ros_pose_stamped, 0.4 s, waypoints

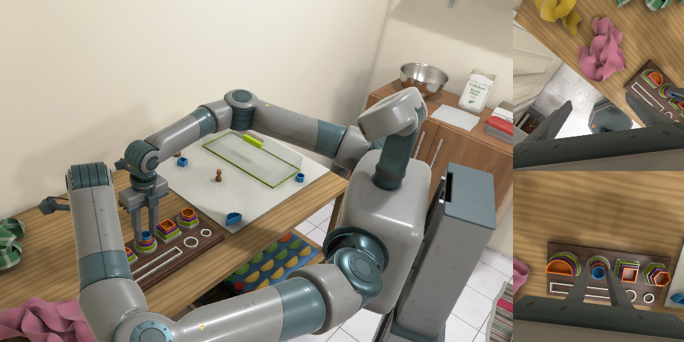R 637 71 78, 0 0 -100, -38 -93 0, 39. L 553 369 226, -1 0 -100, 48 -88 0, 128. Base. Camera 86 917 1023, 23 -78 -58, -93 -36 11
right_pose: {position: {x: 0.6373, y: 0.0713, z: 0.0781}, orientation: {x: -0.981, y: 0.192, z: 0.001, w: 0.000}}
right_gripper: {position: 0.0388}
left_pose: {position: {x: 0.5531, y: 0.3691, z: 0.2258}, orientation: {x: 0.969, y: 0.246, z: -0.003, w: 0.000}}
left_gripper: {position: 0.1280}
base: {forward: 0.0000, left: 0.0000, turn_left: 0.000}

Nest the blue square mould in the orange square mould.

right_pose: {position: {x: 0.6382, y: 0.0695, z: 0.0933}, orientation: {x: -0.981, y: 0.192, z: 0.001, w: 0.000}}
right_gripper: {position: 0.0457}
left_pose: {position: {x: 0.5532, y: 0.3692, z: 0.2257}, orientation: {x: 0.969, y: 0.246, z: -0.003, w: 0.000}}
base: {forward: 0.0001, left: 0.0000, turn_left: 0.000}
